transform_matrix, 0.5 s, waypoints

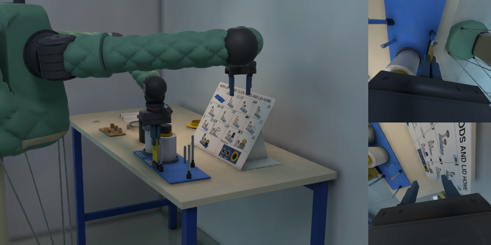R 801 -300 282, 0 0 -100, 95 -32 0, 58. L 489 -174 111, 0 0 -100, -97 26 0, 3. Base. Camera -719 -1828 697, 61 75 -24, 78 -63 0
right matrix: 0.320 0.947 0.001 0.801 0.947 -0.320 -0.001 -0.300 -0.001 0.001 -1.000 0.282; gripper: 0.058
left matrix: -0.260 -0.966 0.001 0.489 -0.966 0.260 0.003 -0.174 -0.003 0.000 -1.000 0.111; gripper: 0.003
base: 0.000 0.000 0.000

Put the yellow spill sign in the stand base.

right matrix: 0.320 0.947 0.000 0.801 0.947 -0.320 -0.001 -0.300 -0.001 0.001 -1.000 0.282
left matrix: -0.268 -0.963 0.000 0.489 -0.963 0.268 0.004 -0.171 -0.004 0.001 -1.000 0.111; gripper: 0.000
